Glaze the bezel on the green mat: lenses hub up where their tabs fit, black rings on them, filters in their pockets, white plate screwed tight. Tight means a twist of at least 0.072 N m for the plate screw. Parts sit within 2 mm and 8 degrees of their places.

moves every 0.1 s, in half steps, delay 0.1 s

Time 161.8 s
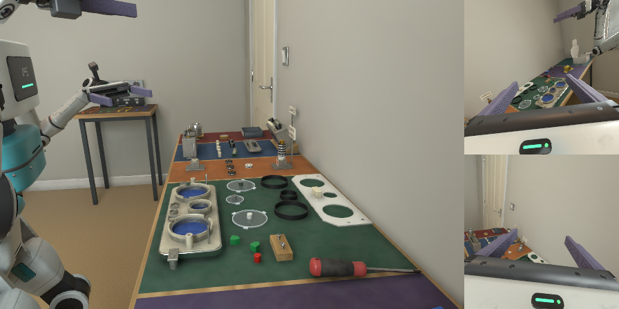C517 R468472407572507569569489428128e425537332 L424525499572507431431509429128e313563544

hold
B501500497
B504500488
B509500475
B513500463
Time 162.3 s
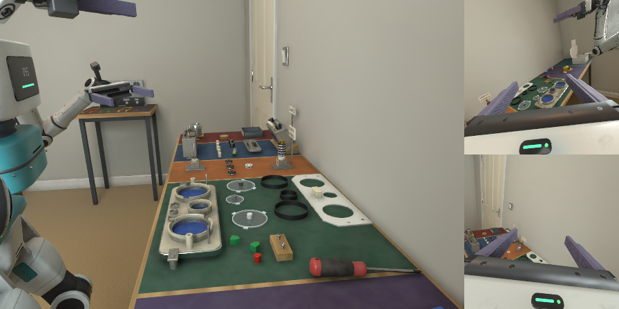C517 R468472403575507566566489426128e423537330 L428525496569507428428509431128e319563545

R502500498 L502500498 B517499452
R500500498 L502500498 B520499443
B522499436
B524498431
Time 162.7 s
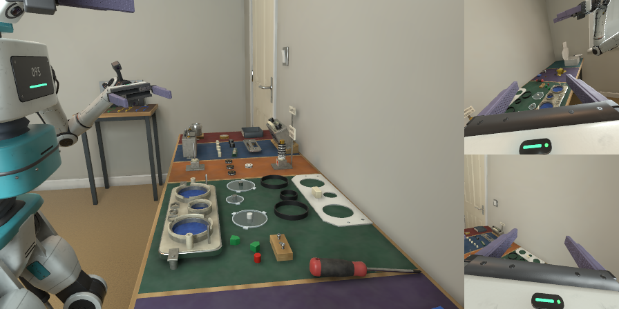C517 R470472387584507554555489417128e416537323 L443525485558507419419509442128e339563549

R498500498 B525498427
L500500498 B526498425
R500500500 B526498425
B525498427
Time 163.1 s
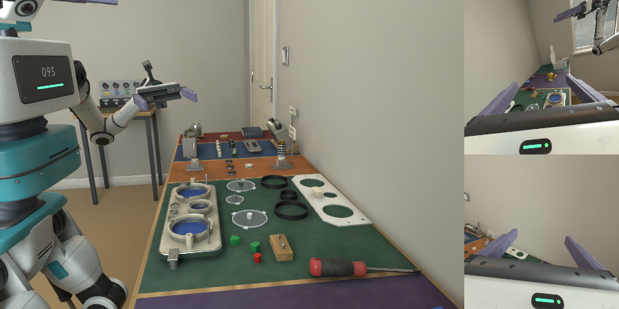C517 R466472362594507534535489407128e400537312 L463525463538507408408509462128e375563550

B523499432
B521499439
B518499447
B515499457
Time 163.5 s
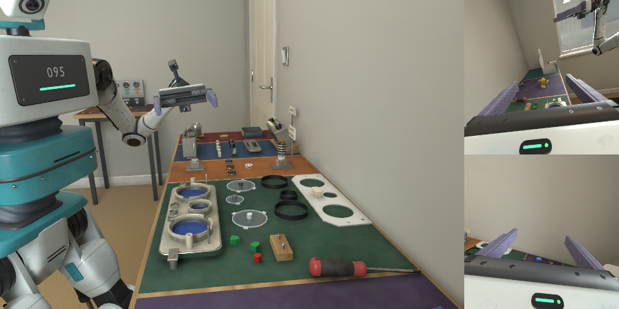C517 R458472339599507513513489402128e380537304 L477525439517507402402509484128e415563541

R500500500 B511500468
L500500504 B507500479
B503500491
R500500502
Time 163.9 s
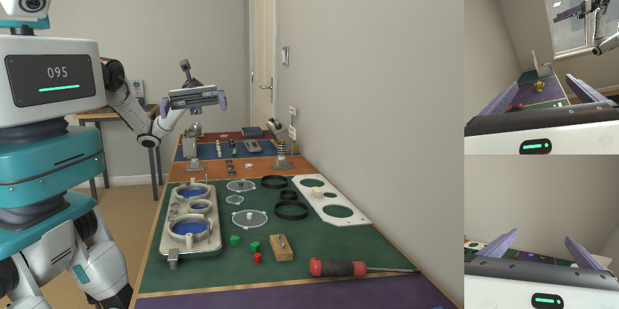C517 R455472332600507506506489401128e374537303 L480525431510507401401509491128e425563536

hold
hold
hold
L494500490504506488460
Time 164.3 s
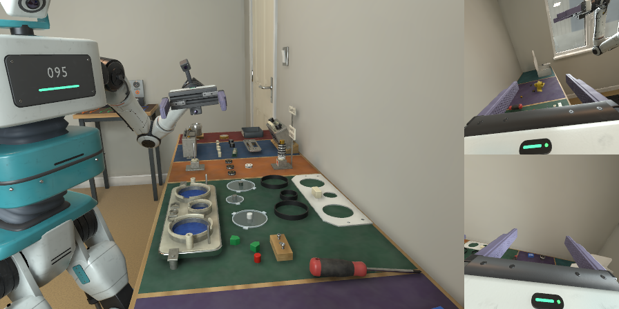C517 R455472332600507506507489401128e374537303 L480525431510507401401509490128e425563536

L485502478507512474460
L479506468511516462460
L473508463513520454500
L471512461515524448460
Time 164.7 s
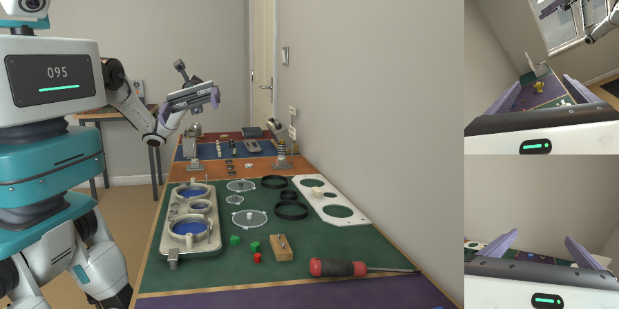C517 R455472332600507506506489401128e374537303 L476526424501513401407536504092e433562535

L471518463515526446460
L471522467513528448460
L471526471513528448473
L473530475511528448500
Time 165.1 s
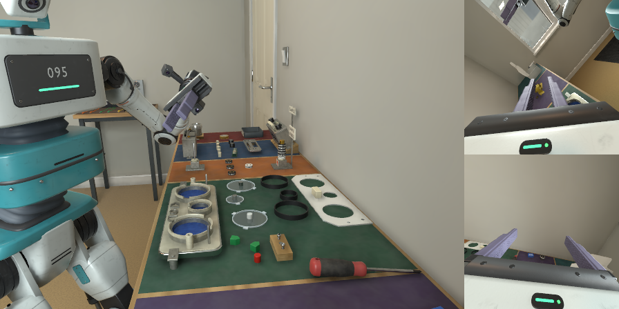C517 R455472332600507506506489401128e374537303 L469531416489526404432568526026e444559531

L475532479511528448500
L478534481511530448500
L478536483511532448500e533496471
L480538486509532450500
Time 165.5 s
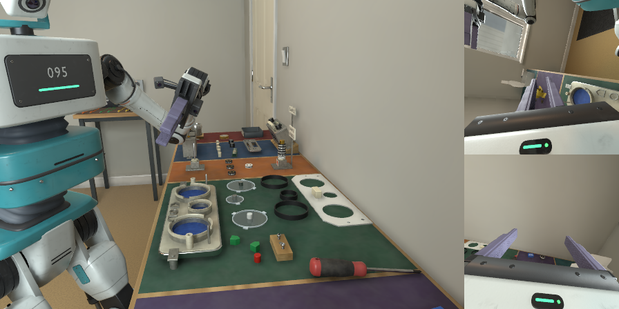C517 R455472332600507506506489401128e374537303 L464539412480540411472585544026e452558526

L484538490509532450500
L486538494511534450500
L488538496511536452500
L492540500511536452500
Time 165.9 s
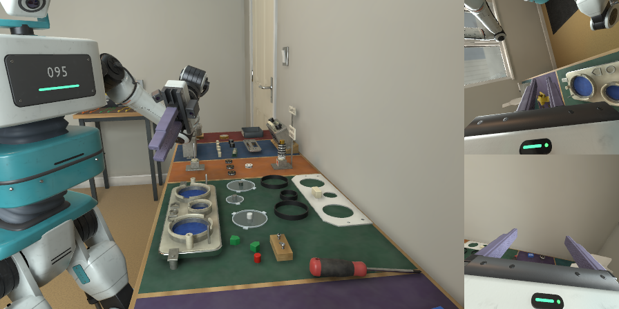C517 R455472332600507506506489401128e374537303 L461547410476555420518583552026e458556521

L496540504511536452500
L498540508511538454500
L500542510511538456500
L504540514511540456500
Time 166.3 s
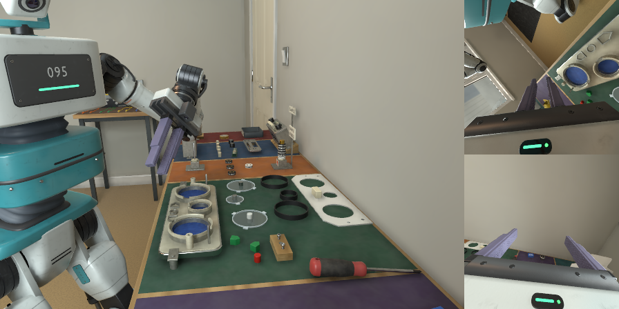C517 R455472332600507506506489401128e374537303 L460557412477570432560565547026e463553517

L508538516513542456500
L512538520515542458500
L517538524515542460500
L521536528515542460500
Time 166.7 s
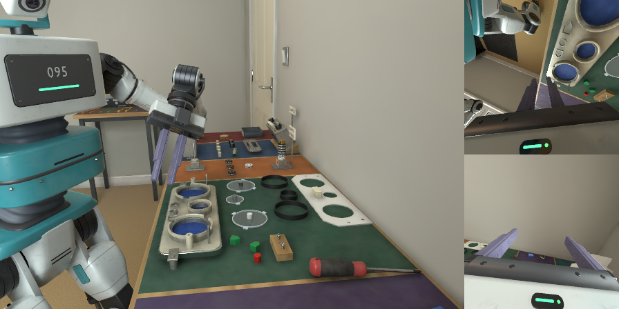C517 R455472332600507506506489401128e374537303 L463565416483583447589536527026e468549515

L525534529517544460500
L527532533519544462500
L531530535521544463500
L535528539523546465500
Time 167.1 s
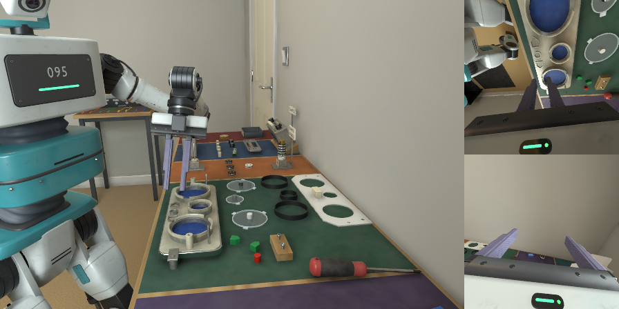C517 R455472332600507506506489401128e374537303 L469572423494593464600506498026e472545514

L537524541523546467500e518470502
L541520543525546469500e520460508
L543518547527546471500e520450510
L547516551529546473500e518450512
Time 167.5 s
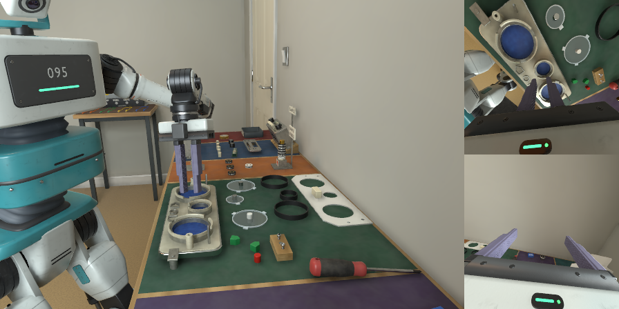C517 R455472332600507506506489401128e374537303 L478577433507598483591487462026e476536515

L549512553531546473500e514458510
L551510557533544475500e512456510
L553510559535544477500e508462510
L553508561538542481500e506470506
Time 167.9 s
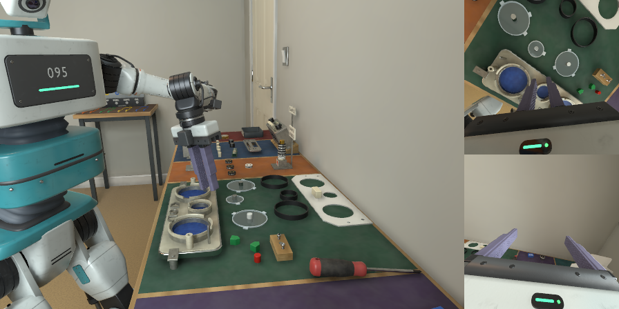C517 R455472332600507506506489401128e374537303 L489580446523597503569486429026e478527517

L551504559538540483500e506464508
L541502549530532487500e504466506
L529502535522522491500e500486506
L516502518512510496500e500498502
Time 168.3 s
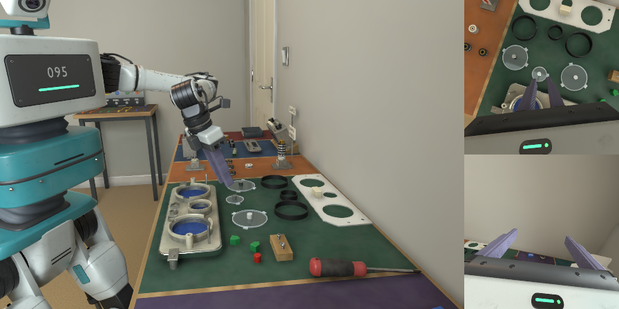C517 R455472332600507506506489401128e374537303 L498581456535592518549499413026e479521519

L504500506
L500500500500500500500
hold
L500502500
L506518504
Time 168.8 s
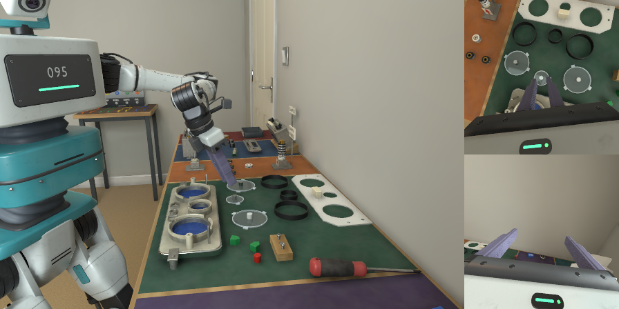C517 R455472332600507506507489401128e374537303 L499581457536591519548500412026e479521519

L514536510500498500500
L518546512500496500500
L518546512
L514536510
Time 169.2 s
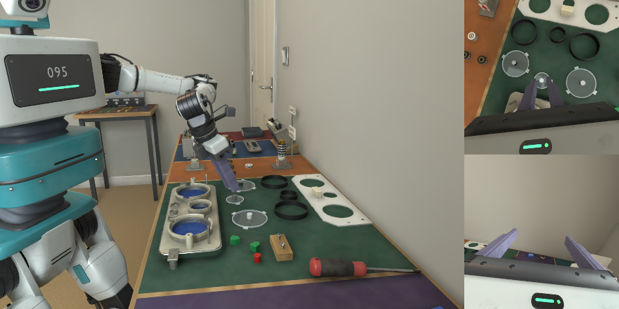C517 R455472332600507506507489401128e374537303 L502588459535591520549500413026e478523521

L508524506
L504512502
hold
hold
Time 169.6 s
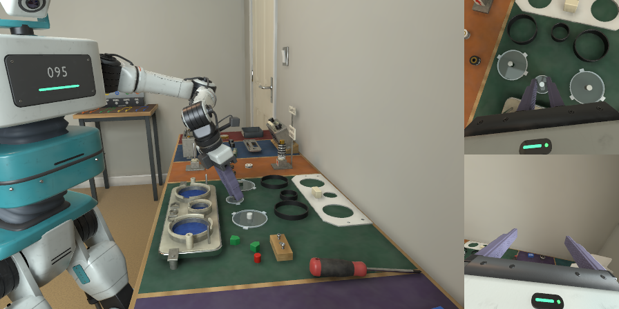C517 R455472332600507506506489401128e374537303 L504593460535591520549500413026e477525522

hold
L500500500500500500483
hold
hold
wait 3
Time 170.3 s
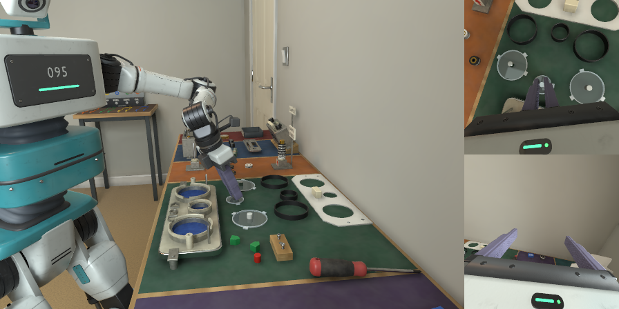C517 R455472332600507506507489401128e374537303 L504594460535591520549500413013e477525522

hold
L500498500500500500496
hold
L500500500500500500504
hold
L498490500
L498468498500502500500
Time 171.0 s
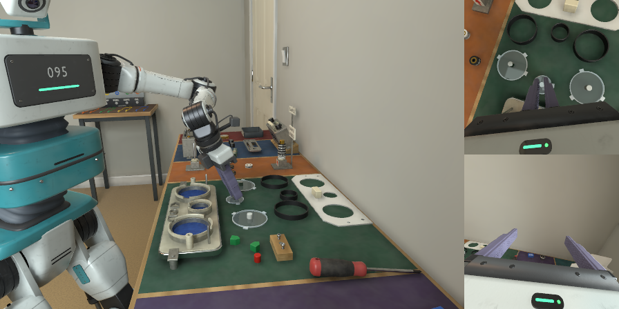C517 R455472332600507506507489401128e374537303 L504593460535591520549500413013e477525522

L494454492500518500500
L488456484500540500500
L481464476500554500500
L477474473500558500500
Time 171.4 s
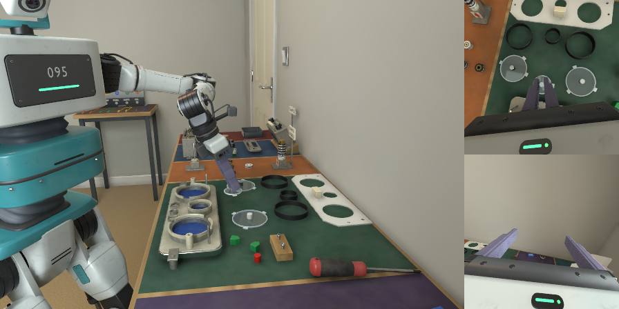C517 R455472332600507506507489401128e374537303 L502584458539591512530500405013e476520525

L475482469500560500500
L473488467500562500500
L473492467500560500500
L471496467500560500500
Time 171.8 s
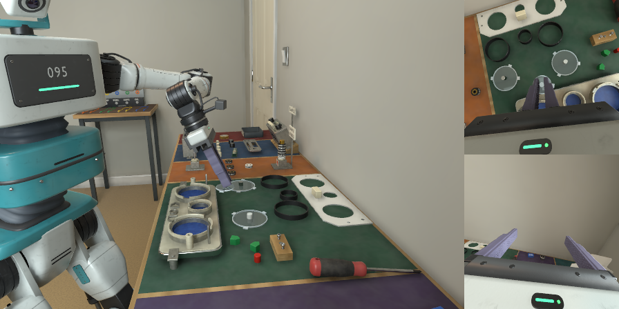C517 R455472332600507506507489401128e374537303 L497581452541591496490500400013e473518530

L471500465500560502500
L471500467500560502500
L473500467500562500500
L473500467500562500500e492490512
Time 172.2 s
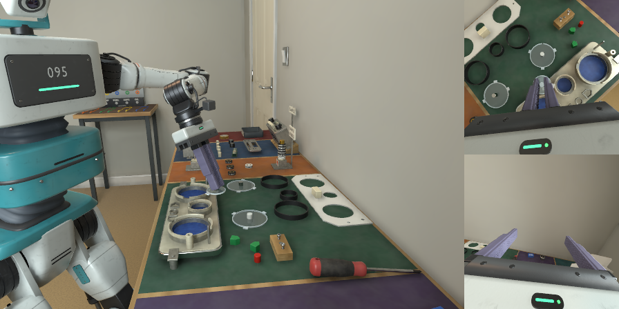C517 R455472332600507506507489401128e374537303 L491580444534591479447500415013e471517534

L471500465500560500500e498488506
L471500465498560500500
L471500467500554500500
L473500467500540500500
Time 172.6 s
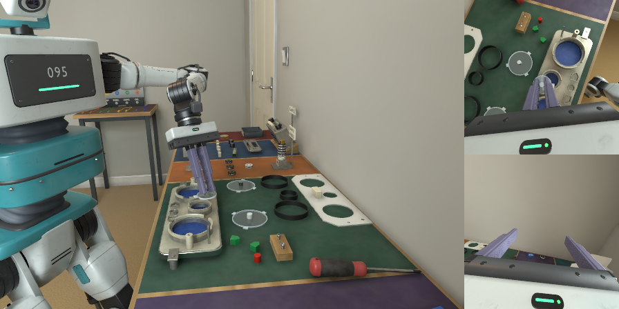C517 R455472332600507506506489401128e374537303 L484580436519591464412500453013e470515534

L479500472500524500500
L490500488500510500500
hold
hold
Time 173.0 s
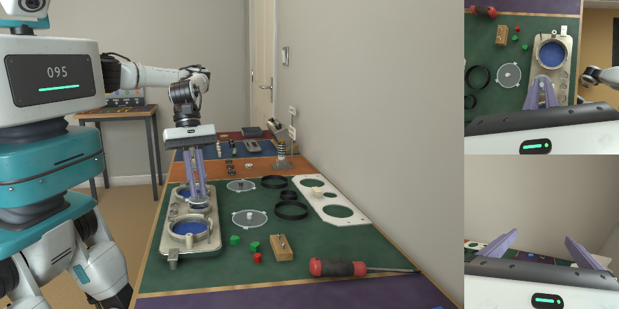C517 R455472332600507506506489401128e374537303 L480580431514591462405500467013e472515532

hold
L502512500
L504524500
L502524500
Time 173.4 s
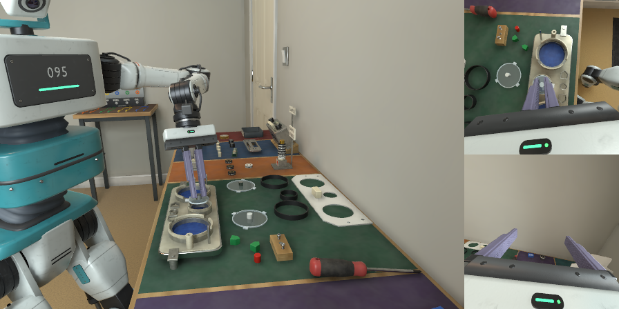C517 R455472332600507506506489401128e374537303 L480582431514591462406500467013e472516532

L500518500
hold
hold
L500500500
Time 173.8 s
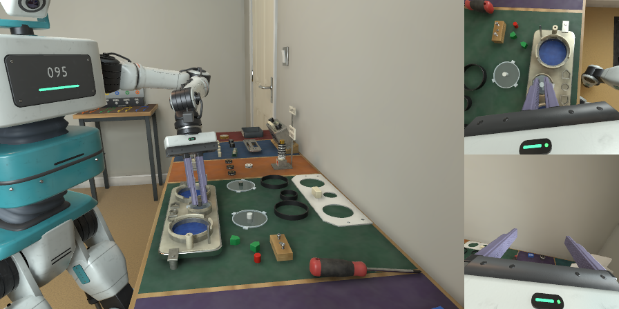C517 R455472332600507506506489401128e374537303 L480585431514591462406500467013e472517532

hold
L500500500500498500510
L500500500500498500508
hold
hold
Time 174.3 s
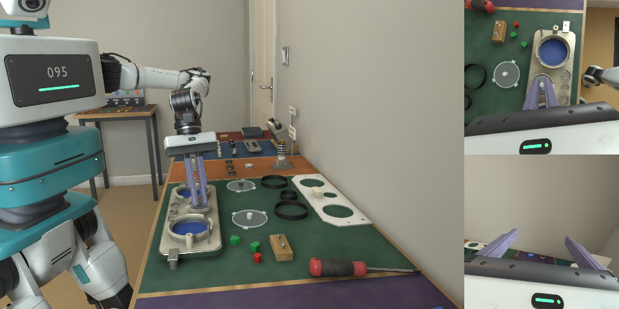C517 R455472332600507506506489401128e374537303 L480585431514591462406500466023e472517532

hold
hold
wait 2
L500484500498496502500
L502468498496488506500
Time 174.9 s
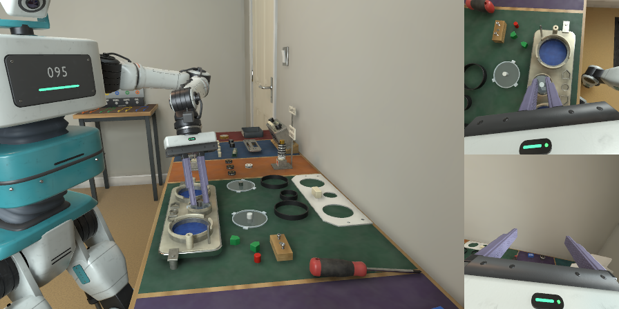C517 R455472332600507506507489401128e374537303 L480585431514591462406500466021e472517532

L504468496494472514500
L504476496490456520500
L504486496489448524500
L506492496489446526500
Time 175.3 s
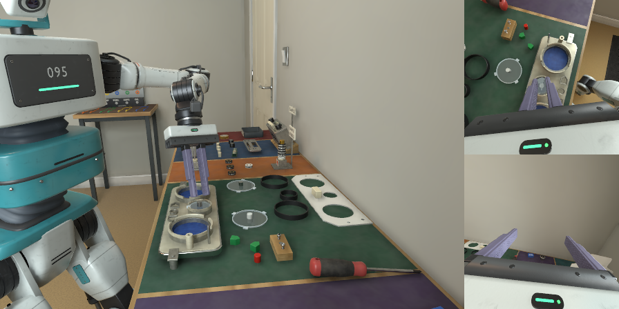C517 R455472332600507506506489401128e374537303 L481578430513591460418487444021e471516533

L508494498489446528500
L508496498489446528500
L508496500491446528500
L508496502491446528500e496496504
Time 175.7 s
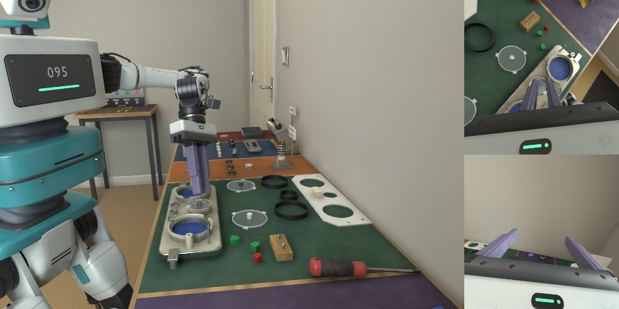C517 R455472332600507506507489401128e374537303 L483577430511590457453467418021e470517534

L508496502491446528500e494496510
L508496502491446528500e494498508
L508498504491446528500
L510498506491446528500
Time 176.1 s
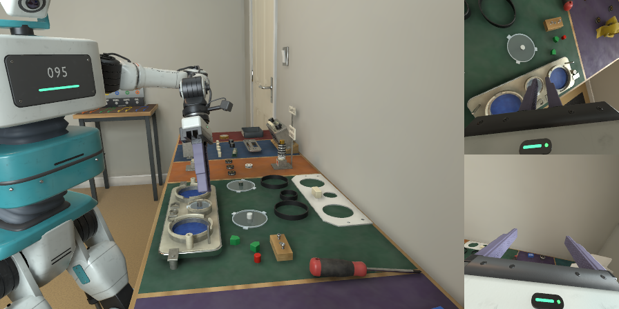C517 R455472332600507506506489401128e374537303 L484576430510589455498455411021e469516536

L510498508491446528500
L510500508491446528500
L510500508493446530500
L510498510493446530500
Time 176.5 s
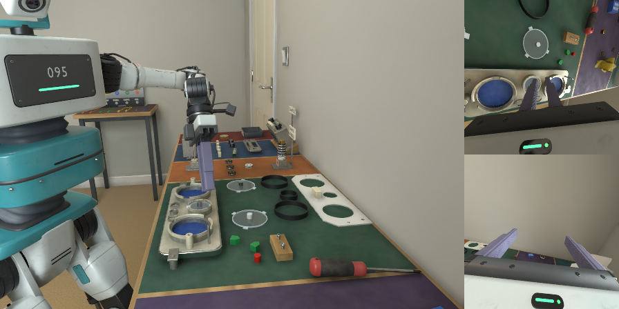C517 R455472332600507506507489401128e374537303 L487576432510587453544453423021e467517538

L510498510493446530500
L512498512493446528500
L512500514493448528500
L510500514493448530500
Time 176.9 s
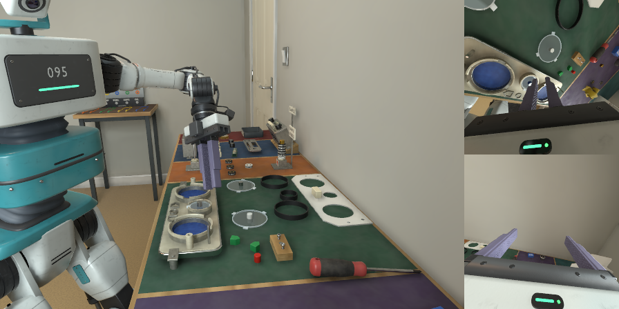C517 R455472332600507506507489401128e374537303 L489576434510587452580464452021e464517541

L510500514493446530500
L512500516493446530500
L512502518493446530500
L512502518493446530500
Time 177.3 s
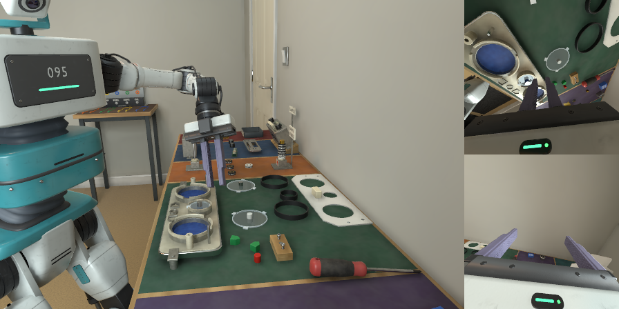C517 R455472332600507506507489401128e374537303 L492576438510586450598484491021e462516543

L512500520493448530500
L510500520493448530500
L511502522493446530500
L513502522493446530500e488486510
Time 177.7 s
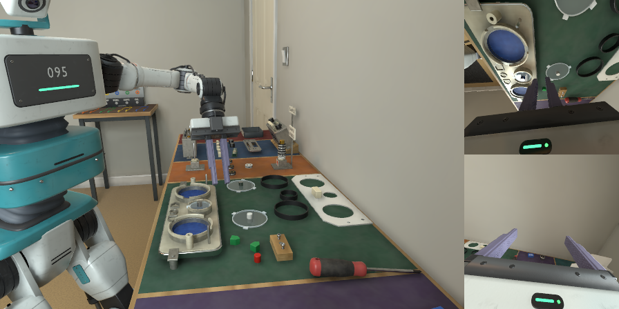C517 R455472332600507506507489401128e374537303 L494576442511586450594507532021e458515546

L513500524493448530500
L513500524493448530500
L511502526495446530500
L511502526495446530500
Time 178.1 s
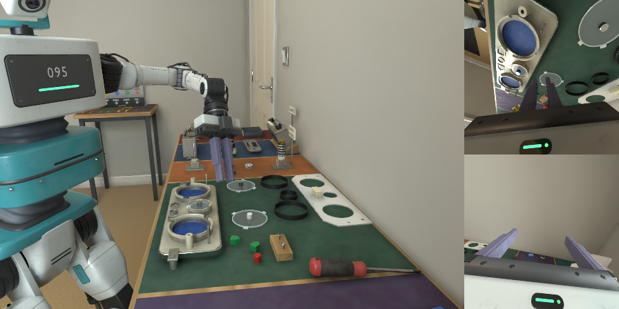C517 R455472332600507506507489401128e374537303 L497576447511585449574527562021e456513548

L511502526493446530500
L511502528493446530500
L509502530493448530500
L509502528493448530500
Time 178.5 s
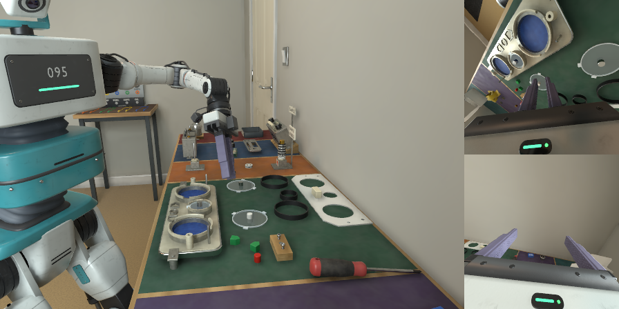C517 R455472332600507506507489401128e374537303 L499577454512586450529545584021e451511552

L511502530495446530500
L511500530495446528500
L509500532493446528500
L507502532493446530500
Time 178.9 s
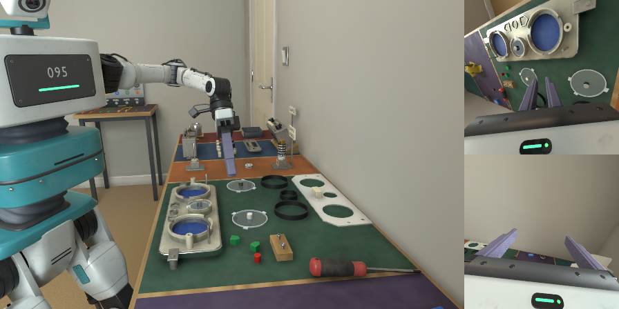C517 R455472332600507506507489401128e374537303 L501577460514586451482551584021e447509554

L509504532493446530500
L509504532493446528500
L507504534493446528500
L507504534493446528500
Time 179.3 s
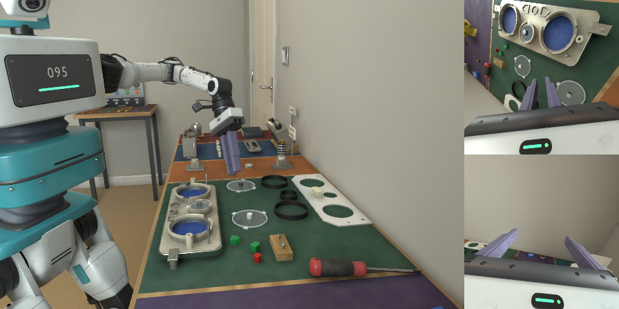C517 R455472332600507506507489401128e374537303 L503577467515586451439547564021e443507556

L507504536495446528500
L505506536495446528500
L505506536493446526500
L505506536493446526500
